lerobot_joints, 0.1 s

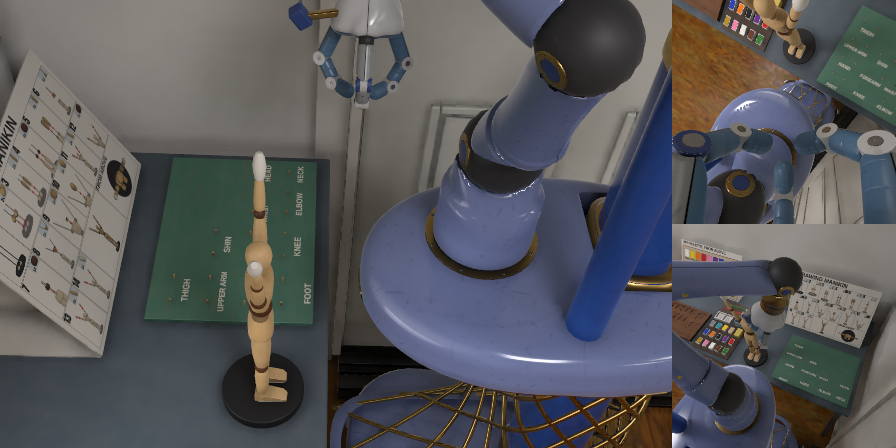R joints -96 35 -147 127 28 99 35, 246 -22 455, 1 32 -95, -4 -95 -32, 22, tips 0 -19 133, 16 10 132, -17 10 132. Torso joints 590. Base. Camera 315 808 1160, -4 -66 -75, -100 1 5
{"j1.pos": -96.1, "j2.pos": 35.0, "j3.pos": -147.4, "j4.pos": 126.9, "j5.pos": 28.5, "j6.pos": 99.2, "j7.pos": 34.8, "grip.pos": 16, "thumb_x.pos": 0.0, "thumb_y.pos": -19.4, "thumb_z.pos": 132.7, "index_x.pos": 16.4, "index_y.pos": 9.8, "index_z.pos": 132.1, "middle_x.pos": -16.6, "middle_y.pos": 9.7, "middle_z.pos": 132.3, "t1.pos": 590.1, "forward.pos": 0.0, "left.pos": 0.0, "turn_left.pos": 0.0}

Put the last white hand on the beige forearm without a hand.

{"j1.pos": -94.7, "j2.pos": 35.5, "j3.pos": -147.0, "j4.pos": 126.9, "j5.pos": 27.8, "j6.pos": 100.1, "j7.pos": 33.6, "grip.pos": 16, "thumb_x.pos": 0.0, "thumb_y.pos": -19.1, "thumb_z.pos": 132.3, "index_x.pos": 16.5, "index_y.pos": 9.4, "index_z.pos": 131.8, "middle_x.pos": -15.9, "middle_y.pos": 9.4, "middle_z.pos": 132.0, "t1.pos": 590.7, "forward.pos": 0.0, "left.pos": 0.0, "turn_left.pos": 0.0}
